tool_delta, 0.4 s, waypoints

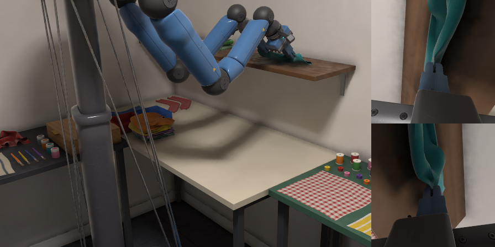R 398 344 1681, 56 72 41, 58 -69 42, 2. L 316 340 1793, 57 72 41, -58 70 -42, 2. Base. Camera 766, -2 34 94, 100 5 0

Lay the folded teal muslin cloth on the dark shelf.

R499490498500500500498 L499511499500500500498 B500500500
